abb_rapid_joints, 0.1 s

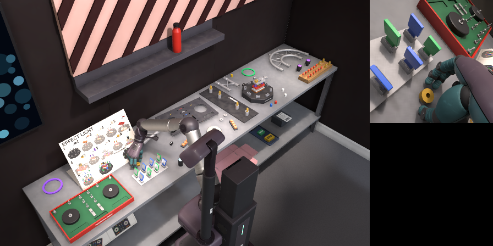R joints 14 48 28 73 16 74 -110, 561 124 21, -1 1 -100, -37 93 1, 37, tips 15 21 124, 24 73 126, 6 73 126, -10 41 66, -21 39 59. Torso joints 443. Base. Camera -691 808 1588, 57 -48 -67, -65 -76 -1
MoveAbsJ [14.3,47.6,28.3,72.7,16.4,74.2,-110.3], vmax, fine, tool0;
g_MoveTo 37.0;
Set_thumb [14.6,20.9,124.5];
Set_index [23.9,72.7,125.6];
Set_middle [6.3,73.1,125.7];
Set_ring [-9.7,40.5,65.6];
Set_little [-20.9,39.3,59.4];
Set_torso [443.4];
Set_base [0.0,0.0,0.0];

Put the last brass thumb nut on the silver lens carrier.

MoveAbsJ [14.3,47.9,28.3,73.0,16.3,73.5,-110.7], vmax, fine, tool0;
g_MoveTo 37.3;
Set_thumb [14.5,20.3,124.6];
Set_index [24.2,72.7,125.1];
Set_middle [6.1,73.8,125.4];
Set_ring [-9.8,40.6,65.5];
Set_little [-21.4,39.2,58.7];
